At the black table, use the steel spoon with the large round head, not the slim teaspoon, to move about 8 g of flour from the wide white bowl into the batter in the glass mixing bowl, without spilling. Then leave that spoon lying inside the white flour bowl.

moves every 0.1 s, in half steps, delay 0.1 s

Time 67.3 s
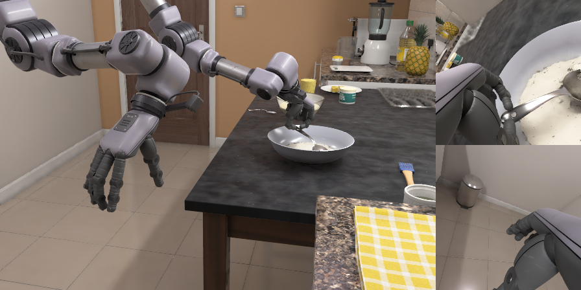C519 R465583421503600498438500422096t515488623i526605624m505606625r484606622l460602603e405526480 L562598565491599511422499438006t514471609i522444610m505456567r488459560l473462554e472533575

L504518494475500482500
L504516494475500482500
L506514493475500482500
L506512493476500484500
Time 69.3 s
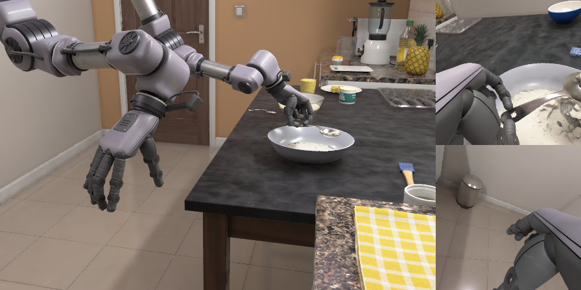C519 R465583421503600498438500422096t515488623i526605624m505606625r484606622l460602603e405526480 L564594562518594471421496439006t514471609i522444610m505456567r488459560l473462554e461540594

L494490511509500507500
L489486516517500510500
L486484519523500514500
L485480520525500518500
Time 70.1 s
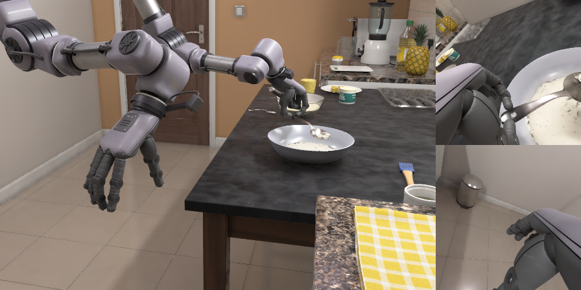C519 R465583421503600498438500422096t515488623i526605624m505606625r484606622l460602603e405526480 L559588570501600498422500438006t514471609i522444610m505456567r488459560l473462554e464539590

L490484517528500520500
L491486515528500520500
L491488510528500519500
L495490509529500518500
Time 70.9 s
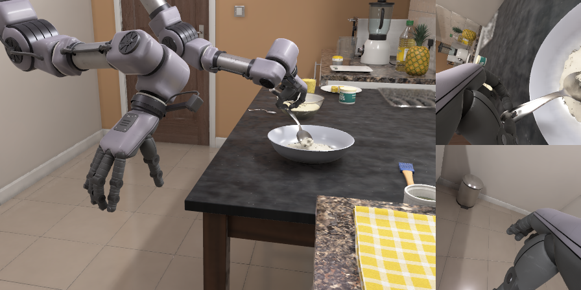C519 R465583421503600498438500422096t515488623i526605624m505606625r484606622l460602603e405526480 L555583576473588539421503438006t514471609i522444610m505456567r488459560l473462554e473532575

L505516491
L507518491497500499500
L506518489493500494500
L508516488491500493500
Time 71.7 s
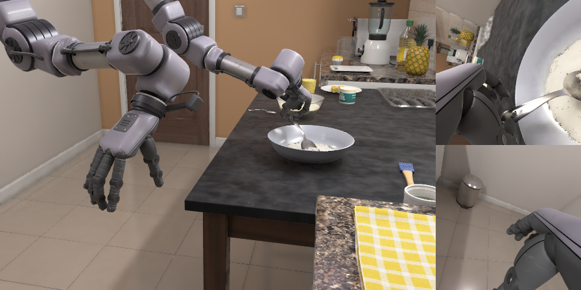C519 R465583421503600498438500422096t515488623i526605624m505606625r484606622l460602603e405526480 L558590572474589537422503438006t514471609i522444610m505456567r488459560l473462554e477528568

L510512487487500490500
L508514488484500489500
L508516488482500488500
L507520491479500487500
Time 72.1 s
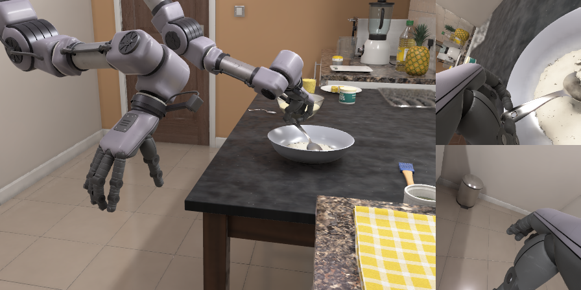C519 R465583421503600498438500422096t515488623i526605624m505606625r484606622l460602603e405526480 L560593568481594528422503438006t514471609i522444610m505456567r488459560l473462554e476529569

L507520491478500483500
L505520491475500482500
L504520494475500482500
L504520494475500482500
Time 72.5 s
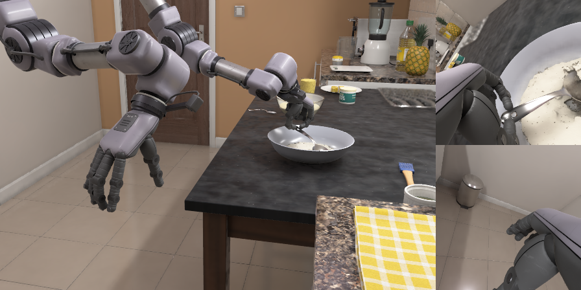C519 R465583421503600498438500422096t515488623i526605624m505606625r484606622l460602603e405526480 L562597565492599512422501437006t514471609i522444610m505456567r488459560l473462554e472533575

L504520494475500482500
L506516493475500482500
L506514493473500483500
L506512493476500484500
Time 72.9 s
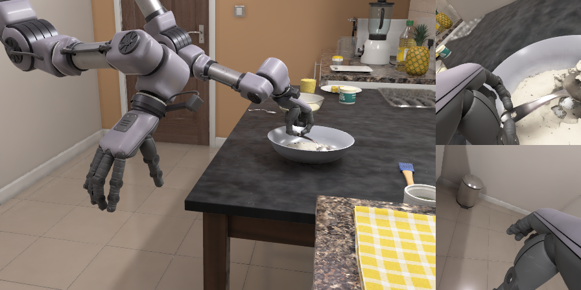C519 R465583421503600498438500422096t515488623i526605624m505606625r484606622l460602603e405526480 L563602563505600493422499437006t514471609i522444610m505456567r488459560l473462554e467537581

L504508494478500483500
L504502494481500486500
L503494497484500489500
L502482499491500493500
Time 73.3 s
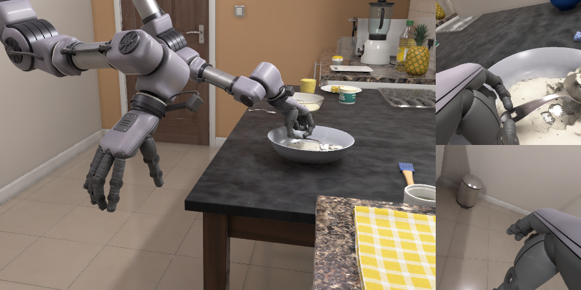C519 R465583421503600498438500422096t515488623i526605624m505606625r484606622l460602603e405526480 L565603561516596476422498438006t514471609i522443610m505456567r488459560l473462554e463539587

L497474503494500496500
L496468506
L496470506
L499474503
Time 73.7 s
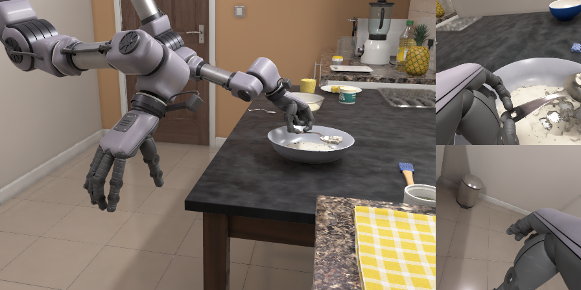C519 R465583421503600498438500422096t515488623i526605624m505606625r484606622l460602603e405526480 L565598561519594471422497438006t514471609i522443610m505456567r488459560l473462554e461540592

L499482503
hold
hold
hold
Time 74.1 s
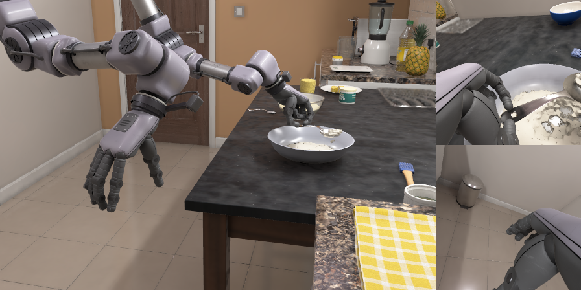C519 R465583421503600498438500422096t515488623i526605624m505606625r484606622l460602603e405526480 L564594562519594471422497438006t514471609i522443610m505456567r488459560l473462554e460540593

hold
hold
hold
L502496510
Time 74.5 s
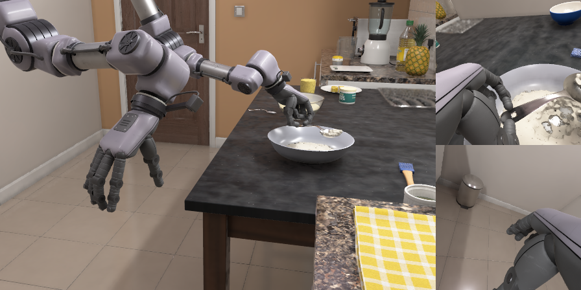C519 R465583421503600498438500422096t515488623i526605624m505606625r484606622l460602603e405526480 L564594562519594471422497438006t514471609i522443610m505456567r488459560l473462554e460540593

L505492522500498500500
L508490534500496500500
L509490542500496500500
L511486552500494500500
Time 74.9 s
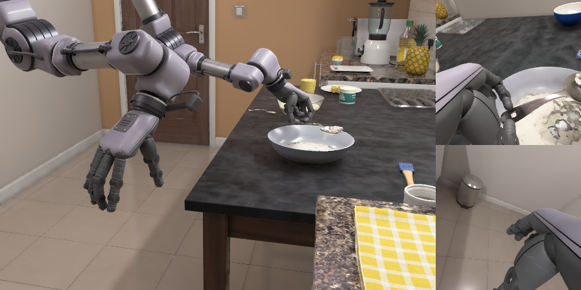C519 R465583421503600498438500422096t515488623i526605624m505606625r484606622l460602603e405526480 L565593566520594472423497437006t514471609i522443610m505456567r488459560l473462554e461540597

L513482562500492500500
L516480572500492500500
L515478576500492500500
L514476579500490500500
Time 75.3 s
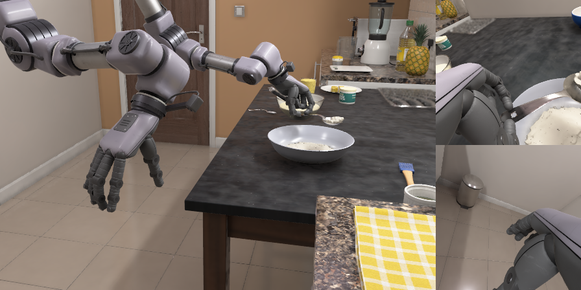C519 R465583421503600498438500422096t515488623i526605624m505606625r484606622l460602603e405526480 L568589579521594473426497433006t514471609i522443610m505456567r488459560l473462554e463537607

L511474582500490500500
L510474583500490500500
L507474582502490499500
L505474583502490499500
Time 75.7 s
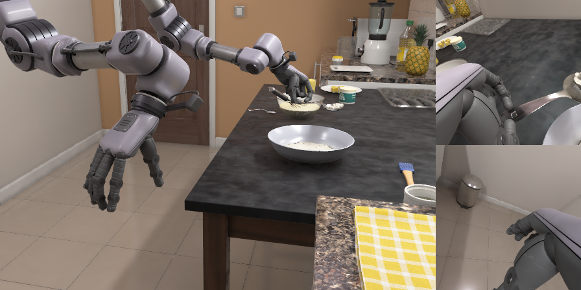C519 R465583421503600498438500422096t515488623i526605624m505606625r484606622l460602603e405526480 L571584597523594474431497427006t514471609i522443610m505456567r488459560l473462554e466530621

L501474582500490500500
L499474583499490498500
L496478587500490500500
L493484586500490500500
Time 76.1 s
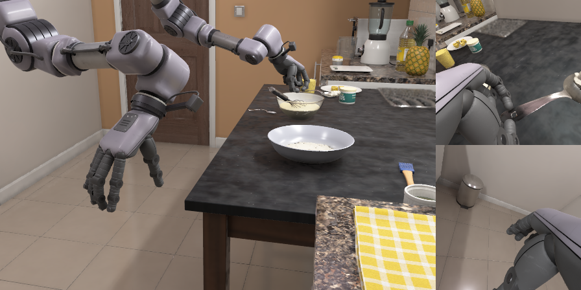C519 R465583421503600498438500422096t515488623i526605624m505606625r484606622l460602603e405526480 L572578616526594477437498422006t514471609i522443610m505456567r488459560l473462554e467520637

L490486583500490500500
L486492584500490500500
L486496584500490500500
L482502584500490500500
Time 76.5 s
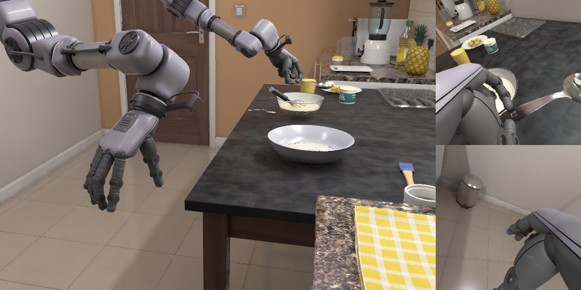C519 R465583421503600498438500422096t515488623i526605624m505606625r484606622l460602603e405526480 L570575634527594479443498418006t514471609i522443610m505456567r488459560l473462554e468504650

L479508583500492500500
L477516579500492500500
L475522578500490500500
L473528575502490499500
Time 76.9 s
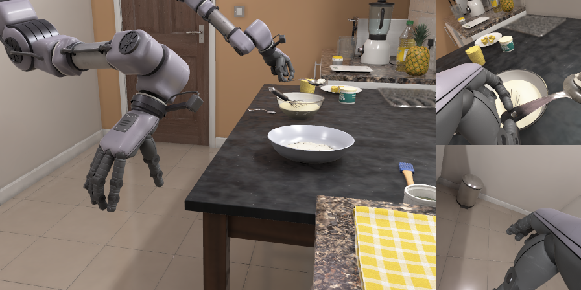C519 R465583421503600498438500422096t515488623i526605624m505606625r484606622l460602603e405526480 L565577652529594480449498414006t514471609i522443610m505456567r488459560l473462554e468492657

L474532570502492499500
L473534564500492500500
L474532561500492500500
L480528550500494500500
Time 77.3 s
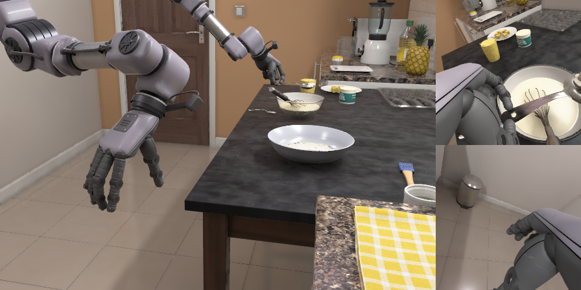C519 R465583421503600498438500422096t515488623i526605624m505606625r484606622l460602603e405526480 L560584668530594483455498411006t514471609i522443610m505456567r488459560l473462554e464495658

L484524539500496500500
L488518529502496499500
L491512524502496499500
L496506511
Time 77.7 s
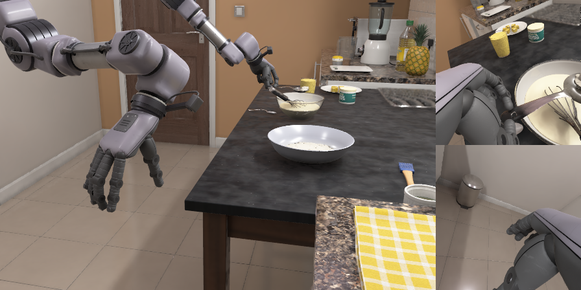C519 R465583421503600498438500422096t515488623i526605624m505606625r484606622l460602603e405526480 L556589678530594484458498409006t514471609i522443610m505456567r488459560l473462554e461500657

hold
L500500500
hold
hold
L503496503503504503500
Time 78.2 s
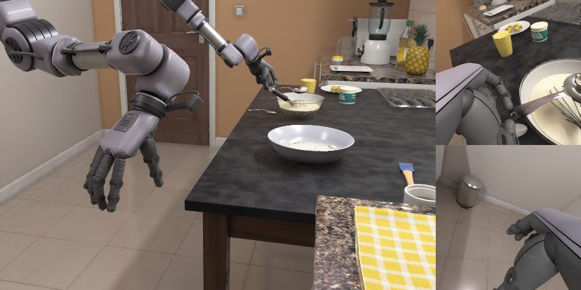C519 R465583421503600498438500422096t515488623i526605624m505606625r484606622l460602603e405526480 L555590679531594485459499409006t514471609i522443610m505456567r488459560l473462554e461501657

L508492508507508506500
L514486512508514509500
L516482517513518514500
L519478520518522516500
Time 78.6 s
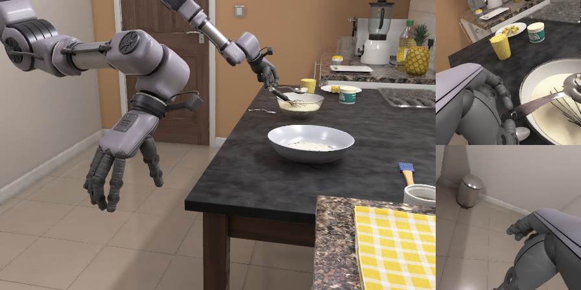C519 R465583421503600498438500422096t515488623i526605624m505606625r484606622l460602603e405526480 L557589681526596487453500412006t514471609i522443610m505456567r488459560l473462554e462500656

L522478517519524518500
L524476516519524518500
L526476515520524517500
L528478514520526517500
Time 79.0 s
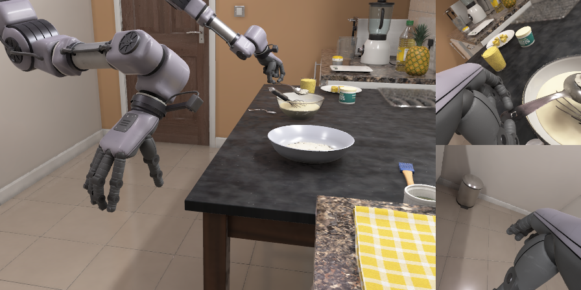C519 R465583421503600498438500422096t515488623i526605624m505606625r484606622l460602603e405526480 L561584685511599497438505422006t514471609i522443610m505456567r488459560l473462554e467500654

L528480510520526517500
L529478507520524517500
L530478504522526515500
L530480498523526512500
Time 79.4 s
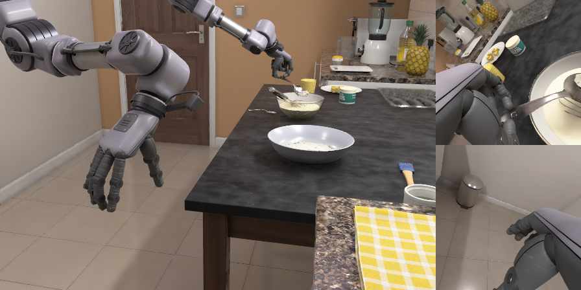C519 R465583421503600498438500422096t515488623i526605624m505606625r484606622l460602603e405526480 L567579688499599512424507436006t514471609i522443610m505456567r488459560l473462554e474503647

L527482497525524509500
L528482494527524506500
L528482490527526506500
L529482487525526507500
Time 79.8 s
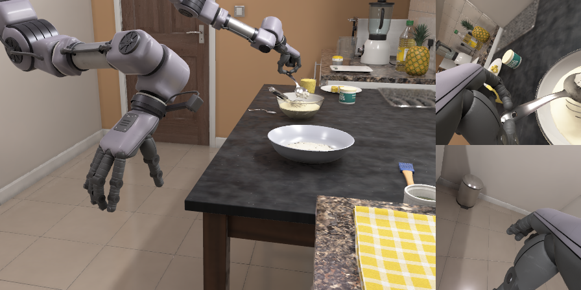C519 R465583421503600498438500422096t515488623i526605624m505606625r484606622l460602603e405526480 L573575688495595531412511453006t514471609i522443610m505456567r488459560l473462554e478506641

L529484487525524507500
L528484484526526504500
L524484481526526504500
L523486482526526504500
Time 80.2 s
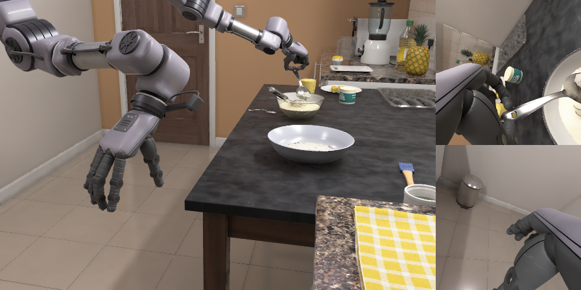C519 R465582421503600498438500422096t515488623i526605624m505606625r484606622l460602603e405526480 L579570686499587549404514474006t514471609i522444610m505456567r488459560l473462554e481508636

L521488478525524502500
L518488475525524498500
L513488475526526495500
L509490475525526493500
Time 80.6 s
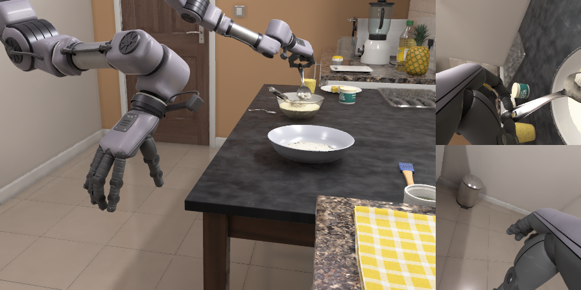C519 R465583421503600498438500422096t515488623i526605624m505606625r484606622l460602603e405526480 L584567682509576565401515495006t514471609i522444610m505456567r488459560l473462554e479510635

L506490473525526493500
L503492472525526493500
L503492471525526492500
L502494469523526492500
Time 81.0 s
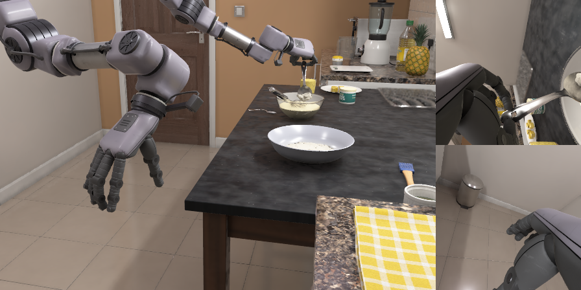C519 R465583421503600498438500422096t515488623i526605624m505606625r484606622l460602603e405526480 L586564676526560576403518518006t514471609i522444610m505456567r488459560l473462554e474511639

L499494472523524492500
L497494473525526492500
L495496474524526490500
L492498475523526488500
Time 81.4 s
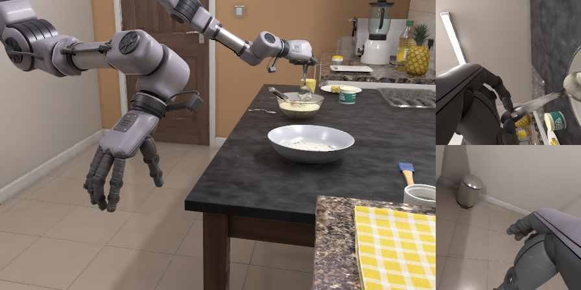C519 R465583421503600498438500422096t515488623i526605624m505606625r484606622l460602603e405526480 L587562669544543579410519540006t514471609i522444610m505456567r488459560l473462554e471510643

L485500476522526484500
L480500478519526483500
L479502481519526483500
L480502483518526481500
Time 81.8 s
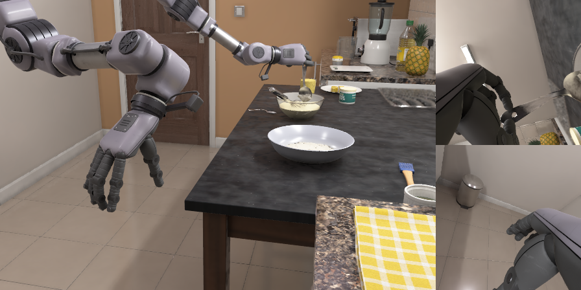C519 R465583421503600498438500422096t515488623i526605624m505606625r484606622l460602603e405526480 L584562664563525574422520559006t514471609i522444610m505456567r488459560l473462554e468509647

L478504483518526481500
L476506484518526481500
L477506486518524481500
L479506487518524481500
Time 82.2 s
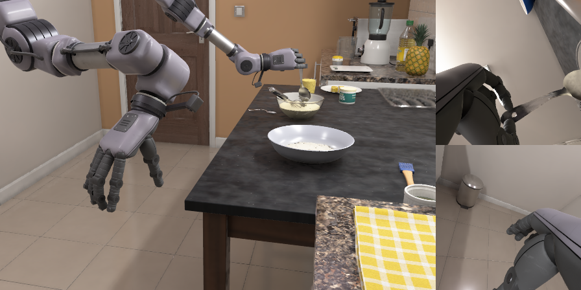C519 R465583421503600498438500422096t515488623i526605624m505606625r484606622l460602603e405526480 L580562660578505562438521576006t514471609i522444610m505456567r488459560l473462554e466510647

L480506489515522485500
L486506493512516488500
L491504495508510492500
L495502498505506496500
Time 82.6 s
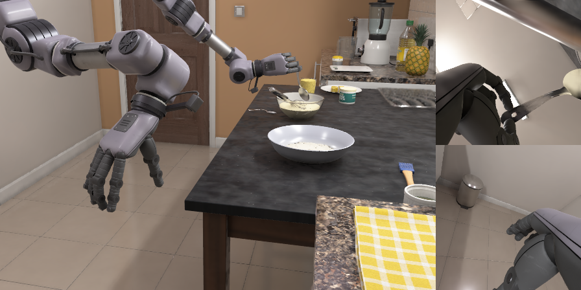C519 R465583421503600498438500422096t515488623i526605624m505606625r484606622l460602603e405526480 L576562657586489549453518587006t514471609i522444610m505456567r488459560l473462554e468513643

L498500501
hold
hold
L505498502497496503500
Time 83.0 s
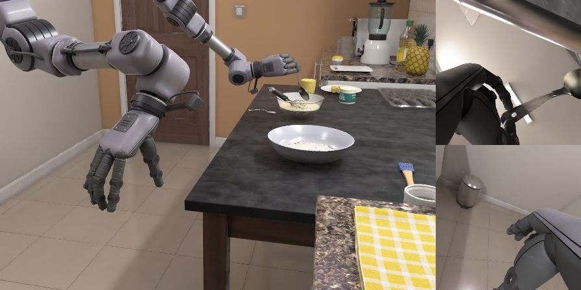C519 R465583421503600498438500422096t515488623i526605624m505606625r484606622l460602603e405526480 L575562657587486546456517588006t515471609i522444610m505456567r488459560l473462554e468514642

L508496503494490507500
L513494505491486510500
L517492508488482512500
L521490513487478514500
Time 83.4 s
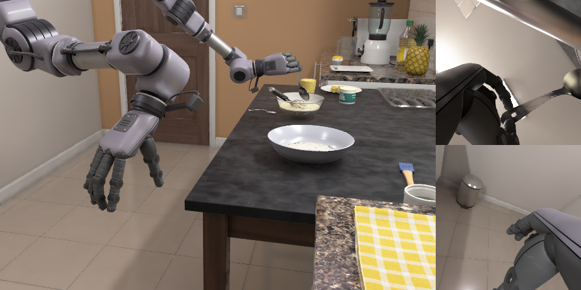C519 R465583421503600498438500422096t515488623i526605624m505606625r484606622l460602603e405526480 L577562657585492552449518584006t515471609i522444610m505456567r488459560l473462554e467512645

L523490514486476517500
L525490513484474518500
L524492516484474518500
L522494517484474518500
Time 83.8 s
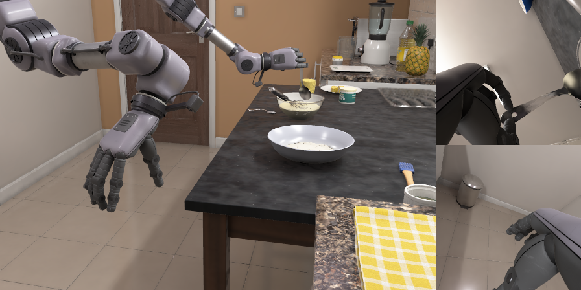C519 R465583421503600498438500422096t515488623i526605624m505606625r484606622l460602603e405526480 L582561661574509567433519572006t515471609i522444610m505456567r488459560l473462554e467509647

L523494518482472519500
L521494519481472517500
L518494521480474515500
L511496526480474513500
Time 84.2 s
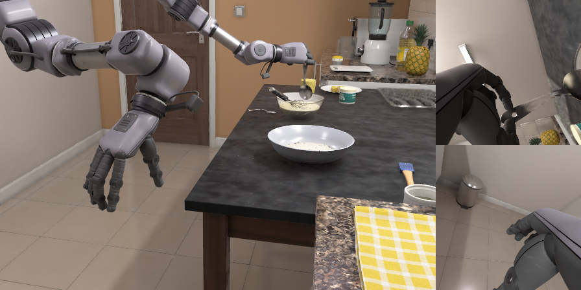C519 R465583421503600498438500422096t515488623i526605624m505606625r484606622l460602603e405526480 L586560665557528578418517554006t515471609i522444610m505456567r488459560l473462554e469509646

L507498527479474511500
L504498529477474508500
L502498530475474507500
L500500530475474508500
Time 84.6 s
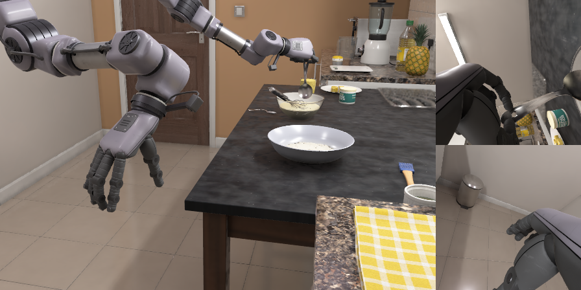C519 R465583421503600498438500422096t515488623i526605624m505606625r484606622l460602603e405526480 L587560671538546580408517534006t515471609i522444610m505456567r488459560l473462554e472510643

L497500529475474508500
L497502528476474506500
L494502527476474506500
L494500516476474506500
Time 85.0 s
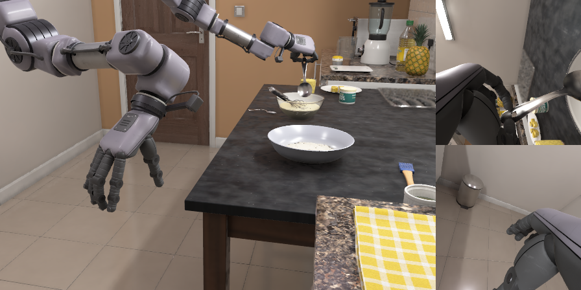C519 R465583421503600498438500422096t515488623i526605624m505606625r484606622l460602603e405526480 L586561678520562576402516513006t515471609i522444610m505456567r488459560l473462554e475509640

L493494503476476506500
L490488482478480505500
L488480462481484502500
L484476442483486501500
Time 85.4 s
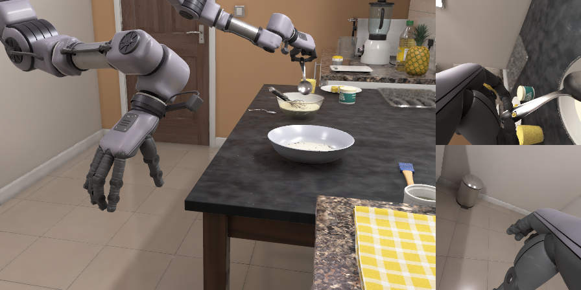C519 R465583421503600498438500422096t515488623i526605624m505606625r484606622l460602603e405526480 L584560678505575566401513494006t515471609i522444610m505456567r488459560l473462554e478507640

L484472428485488500500
L485472419486488497500
L483474416486488497500
L482480412484488498500
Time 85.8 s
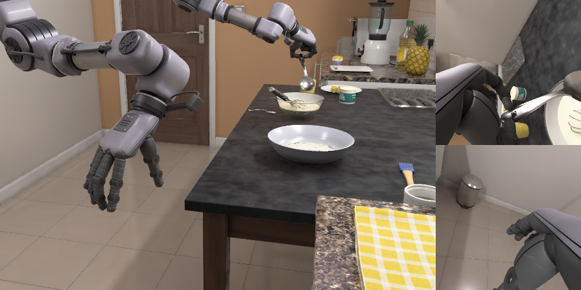C519 R465583421503600498438500422096t515488623i526605624m505606625r484606622l460602603e405526480 L580555662500583556402512483006t515471609i522444610m505456567r488459560l473462554e477501646

L482488412484488498500
L483494409484488498500
L484498407484488498500
L482506408484490498500
